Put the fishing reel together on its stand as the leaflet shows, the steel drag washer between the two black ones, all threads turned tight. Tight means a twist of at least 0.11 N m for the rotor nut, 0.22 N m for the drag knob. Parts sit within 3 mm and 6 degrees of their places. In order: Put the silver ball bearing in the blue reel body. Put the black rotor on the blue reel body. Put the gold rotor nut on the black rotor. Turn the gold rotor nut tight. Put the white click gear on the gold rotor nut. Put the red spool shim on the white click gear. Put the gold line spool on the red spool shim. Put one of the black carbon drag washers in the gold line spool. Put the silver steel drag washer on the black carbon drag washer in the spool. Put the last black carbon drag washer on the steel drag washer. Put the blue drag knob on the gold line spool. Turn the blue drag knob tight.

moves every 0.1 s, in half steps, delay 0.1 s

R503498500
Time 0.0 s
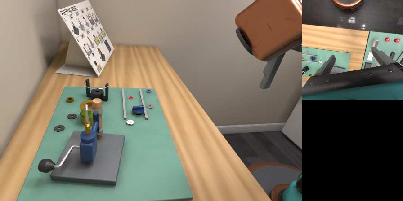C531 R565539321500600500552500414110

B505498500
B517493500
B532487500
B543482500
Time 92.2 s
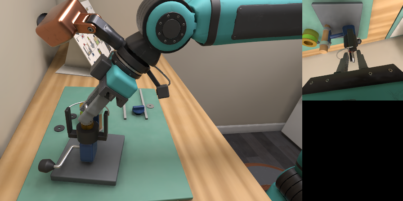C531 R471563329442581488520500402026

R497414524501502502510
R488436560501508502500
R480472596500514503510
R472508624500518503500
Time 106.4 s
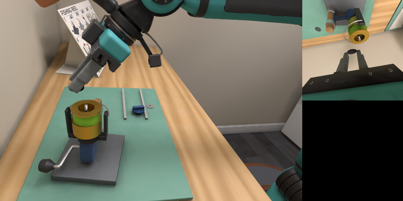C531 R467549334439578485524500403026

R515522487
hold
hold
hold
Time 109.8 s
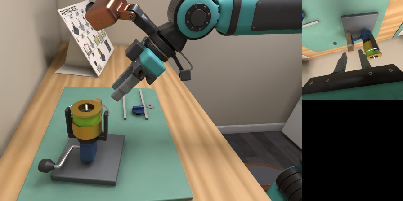C531 R486562354439579492512500401036

R552556613502514496500
R552556613502514496500
R554556612502514496500
R552556613502514496500
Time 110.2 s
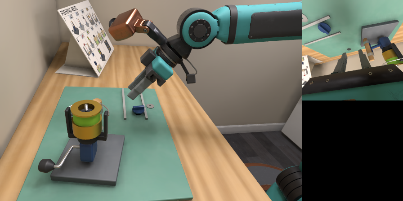C531 R493571370440580496506500400036

R552556613502512496500
R554556612502512496500
R550562605500512497500
R544566591500512497500
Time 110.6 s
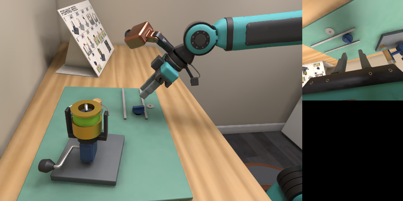C531 R502582391442582501498500400036

R530562563
R517552535
R508532512
hold
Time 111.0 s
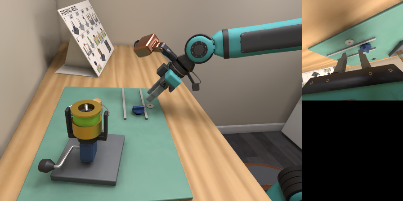C531 R507592402443582503493499400036

hold
hold
R503508500
R503520500
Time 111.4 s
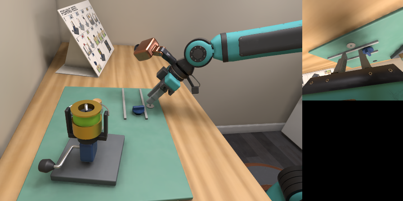C531 R507593402443582504493500400036

R503528500
R502528499
R502518499
hold
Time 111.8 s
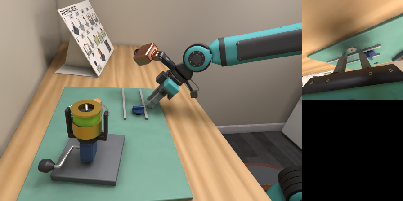C531 R507598402443582504493500400036

R503500500
R503498500
R503498500500500500497
R503498500500500500496
hold
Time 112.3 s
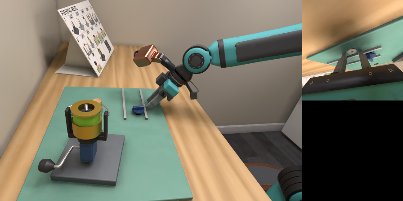C531 R507599402443582504493500400033

R503498500500500500497
hold
R502496499500500500497
hold
hold
